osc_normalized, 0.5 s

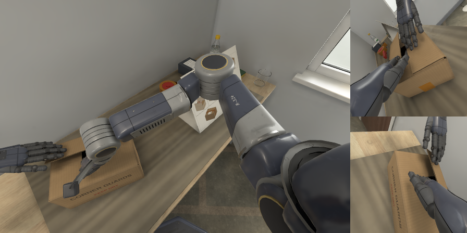R 347 117 163, -15 -20 -97, 59 77 -25, 28, tips 55 104 74, 27 142 99, 6 152 103, -17 145 97, -40 123 85. L 447 351 154, 1 -7 -100, -20 98 -7, 33, tips 56 -104 74, 26 -148 91, 4 -155 100, -18 -144 97, -40 -123 86. Base. Head -20 50. Camera 104 -25 674, 60 -22 -77, -34 -94 0

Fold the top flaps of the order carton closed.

[-0.093, -0.091, 0.262, 0.047, -0.033, -0.005, 0.45, 0.000, 0.000, 0.000, 0.000, 0.000, 0.000, -0.016, 0.012, -0.005, 0.000, 0.000, 0.000, 0.000, 0.000, 0.000, 0.095, 0.131, 0.090, -0.103, -0.019, -0.086, 0.46, 0.000, 0.000, 0.000, 0.010, 0.022, 0.017, 0.000, 0.004, 0.007, 0.000, 0.000, 0.000, 0.000, 0.000, 0.000, 0.000, 0.000, 0.000, 0.000, 0.000]
